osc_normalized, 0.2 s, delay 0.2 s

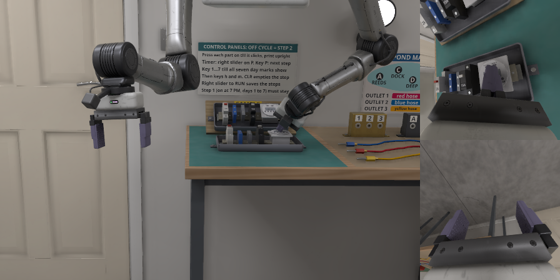R 515 -218 140, 8 9 -99, 4 -100 -9, 94. L -101 90 71, -66 -38 -64, 5 84 -54, 0. Base. Camera 1403 165 377, -95 -20 -24, -21 98 2

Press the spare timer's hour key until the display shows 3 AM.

[0.000, 0.000, 0.000, 0.000, 0.000, 0.000, -1.00, 0.078, -0.022, 0.011, 0.000, 0.000, 0.000, 0.98, 0.000, 0.000, 0.000]
